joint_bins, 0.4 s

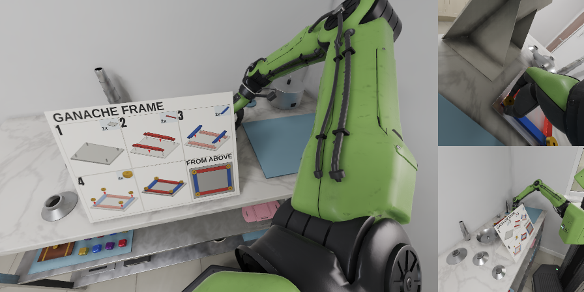R joints -46 127 82 53 69, 477 -392 39, 0 0 -100, 31 95 0, 13, tips 14 27 125, 15 66 125, 7 44 71, -10 42 64. Torso joints 599. Base. Head -38 48. Camera 112 -49 492, 53 -41 -74, -62 -79 0

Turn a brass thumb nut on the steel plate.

128 128 128 128 128 45 119 128 128 136 128 128 128 128 128 128 128 128 128 128 128 128 128 128
